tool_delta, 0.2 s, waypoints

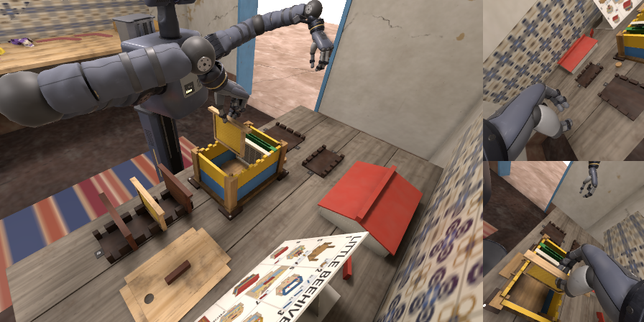R -24 348 576, -1 100 0, 71 1 70, 12, tips 15 33 124, 24 60 125, 6 60 125, -10 42 56, -22 42 51. L 345 337 1010, 0 100 0, -47 0 88, 21, tips 15 -29 124, 23 -65 125, 7 -65 125, -10 -40 66, -21 -39 59. Base. Camera 635, 3 67 74, 100 -4 0

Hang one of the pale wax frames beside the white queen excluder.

R491545501499499500488t501510497i499494498m499495498r500500500l501500500 L500500500500500500500t500500500i500500500m500500500r500500500l500500500 B500500500
